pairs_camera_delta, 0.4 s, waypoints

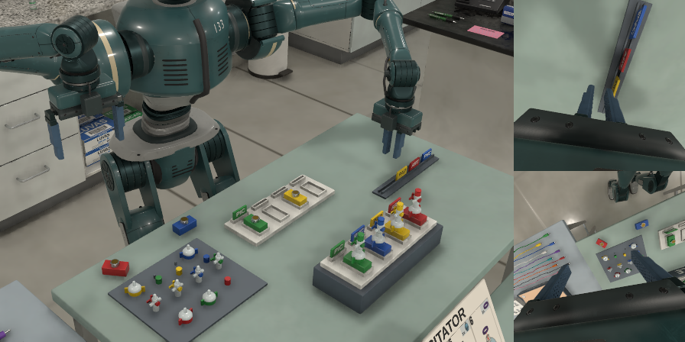R -312 -54 1270, -2 84 55, 81 -31 50, 110. L 333 -50 1680, -2 84 55, 73 38 -56, 20. Base. Camera 946, 1 -84 -55

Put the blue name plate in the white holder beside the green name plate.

R: position x=+0 y=+0 z=+0 | L: position x=+105 y=-24 z=+54 rotation rx=+0.0 ry=+0.3 rz=-0.4 | base forward=+0 left=+0 turn_left=+0.0
